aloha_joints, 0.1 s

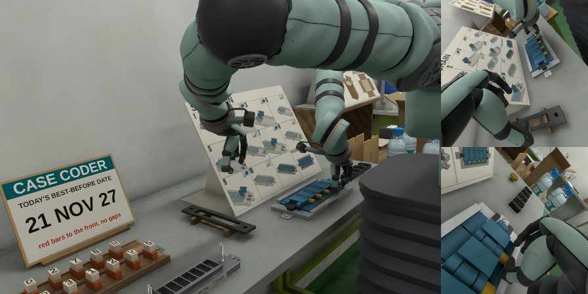R joints 97 12 -116 107 -117 99 -7, 285 -72 16, 3 0 -100, -2 -100 0, 11, tips 13 23 90, 14 56 91, 5 37 62. L joints 44 97 -55 126 124 -46 -29, 351 271 152, 0 -1 -100, -34 94 -1, 33, tips 13 -8 92, 13 -71 92, 5 -37 62. Torso joints 310. Base. Camera -141 850 395, 66 -71 -25, -74 -67 -5
[0.766, 1.688, -0.964, 2.207, 2.171, -0.806, -0.512, 0.41, 0.013, -0.008, 0.092, 0.013, -0.071, 0.092, 0.005, -0.037, 0.062, 1.693, 0.204, -2.018, 1.872, -2.050, 1.733, -0.116, 0.13, 0.013, 0.023, 0.090, 0.014, 0.056, 0.091, 0.005, 0.037, 0.062, 0.310, 0.000, 0.000, 0.000]

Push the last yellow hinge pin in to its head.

[0.766, 1.687, -0.964, 2.206, 2.171, -0.807, -0.512, 0.42, 0.013, -0.008, 0.093, 0.013, -0.071, 0.092, 0.005, -0.037, 0.062, 1.709, 0.213, -2.006, 1.891, -2.040, 1.741, -0.115, 0.17, 0.016, 0.020, 0.090, 0.014, 0.059, 0.091, 0.005, 0.037, 0.062, 0.310, 0.000, 0.000, 0.000]
